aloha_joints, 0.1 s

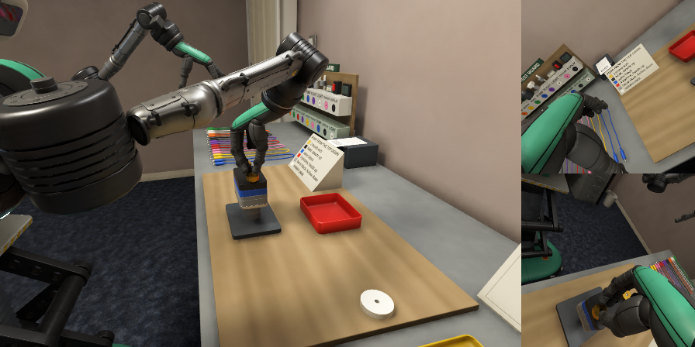R joints 107 15 -81 53 124 -97 -83, 562 -14 958, 1 0 -100, -60 80 0, 9, tips 13 36 124, 23 57 125, 7 63 128, -10 40 66, -21 39 60. L joints 98 78 -50 116 82 -92 35, 490 326 1066, 0 0 -100, -100 0 0, 96, tips 15 12 123, 21 -106 124, 4 -106 125, -12 -107 122, -28 -104 102. Torso joints 166. Camera 472 -537 1165, 19 90 -39, 98 -22 -3
[1.704, 1.364, -0.880, 2.020, 1.430, -1.597, 0.603, 1.00, 0.015, 0.012, 0.123, 0.021, -0.106, 0.124, 0.004, -0.106, 0.125, -0.012, -0.107, 0.122, -0.028, -0.104, 0.102, 1.860, 0.259, -1.409, 0.931, 2.160, -1.691, -1.453, 0.09, 0.013, 0.036, 0.124, 0.023, 0.057, 0.125, 0.007, 0.063, 0.128, -0.010, 0.040, 0.066, -0.021, 0.039, 0.060, 0.166]

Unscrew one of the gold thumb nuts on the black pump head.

[1.704, 1.364, -0.879, 2.021, 1.430, -1.598, 0.604, 1.00, 0.015, 0.012, 0.123, 0.021, -0.106, 0.124, 0.004, -0.106, 0.125, -0.012, -0.107, 0.122, -0.028, -0.104, 0.102, 1.854, 0.444, -1.415, 1.227, 2.096, -1.401, -1.014, 0.11, 0.015, 0.036, 0.124, 0.024, 0.058, 0.126, 0.007, 0.064, 0.128, -0.010, 0.040, 0.066, -0.021, 0.039, 0.060, 0.166]
